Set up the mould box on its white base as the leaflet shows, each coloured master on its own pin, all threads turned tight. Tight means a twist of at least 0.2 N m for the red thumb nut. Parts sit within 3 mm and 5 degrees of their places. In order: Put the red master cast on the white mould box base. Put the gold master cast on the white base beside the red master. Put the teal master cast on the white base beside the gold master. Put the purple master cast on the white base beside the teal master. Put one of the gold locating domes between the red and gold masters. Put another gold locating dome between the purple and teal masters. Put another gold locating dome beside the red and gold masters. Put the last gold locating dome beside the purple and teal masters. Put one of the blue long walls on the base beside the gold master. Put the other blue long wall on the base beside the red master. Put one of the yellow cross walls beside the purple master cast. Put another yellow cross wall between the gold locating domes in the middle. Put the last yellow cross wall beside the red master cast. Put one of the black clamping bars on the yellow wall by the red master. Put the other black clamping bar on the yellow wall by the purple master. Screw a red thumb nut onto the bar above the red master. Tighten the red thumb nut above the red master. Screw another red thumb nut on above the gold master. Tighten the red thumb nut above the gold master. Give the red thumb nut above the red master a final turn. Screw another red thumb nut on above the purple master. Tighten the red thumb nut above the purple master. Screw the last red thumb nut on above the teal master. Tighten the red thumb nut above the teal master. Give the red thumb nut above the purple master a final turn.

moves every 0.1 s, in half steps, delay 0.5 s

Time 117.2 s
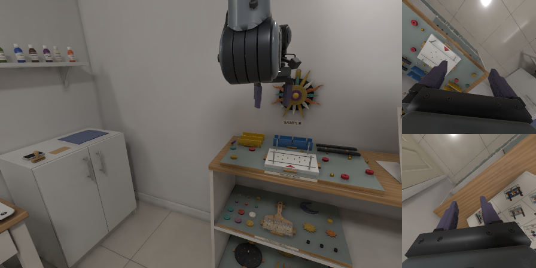C520 R724559357500600500440500580050e645497314 L557539425500600500401500488094e518499345

B518563530
B519565532
B519566533
B519567533
B520568533
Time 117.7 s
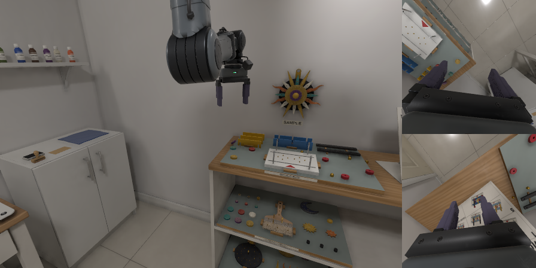C520 R696559391500600500432500573050e623497339 L523539442500600500402500478094e494499358

B520567533
B519566533
B519565532
B519563531
B518560529
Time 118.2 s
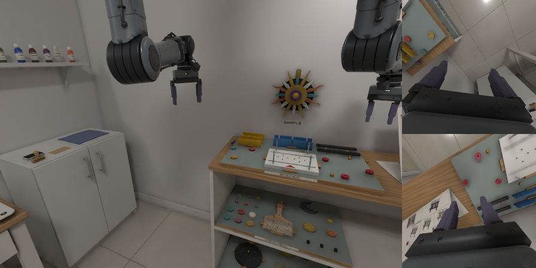C520 R656559430500600500424500564050e591497369 L478539459500600500406500466094e460499371

B516556527
B515552526
B514547524
B513542521
B512538518
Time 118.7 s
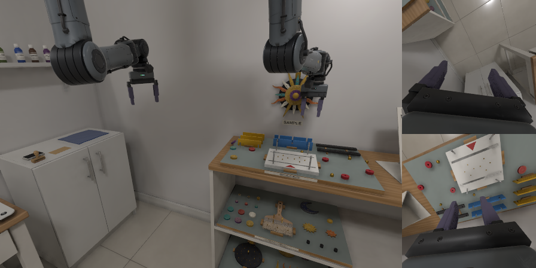C520 R612559464500600500416500554050e554497395 L431539470500600500411500455094e424499381

B510532516
B508526513
B506519509
B504513506
B502506503
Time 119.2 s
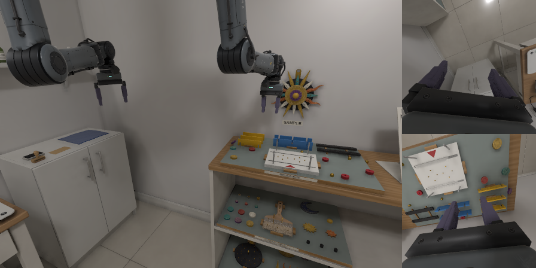C520 R577559484500600500411500546050e524497411 L397539474500600500415500447094e396499385

hold
hold
hold
hold
R500500500 E497500
